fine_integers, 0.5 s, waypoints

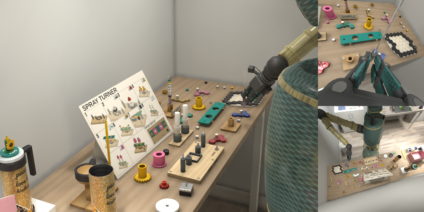R 613 -264 140, 64 0 -77, -1 -100 0, 12. Base. Camera -673 1050 926, 76 -50 -41, -56 -83 -3
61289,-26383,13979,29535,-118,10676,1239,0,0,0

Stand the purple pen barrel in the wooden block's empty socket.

61057,-19615,13200,29751,-213,10854,38,-16,0,-6
